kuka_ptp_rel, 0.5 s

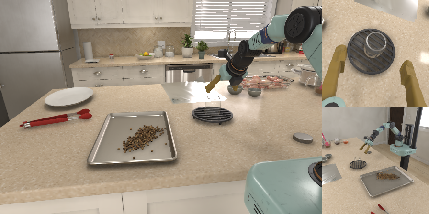R joints -4 35 80 0 21 0, 558 36 155, 69 5 -72, 7 -100 0, 100. Torso joints 769. Camera -205 369 375, 93 -11 -35, -12 -99 -2

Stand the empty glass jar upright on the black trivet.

END
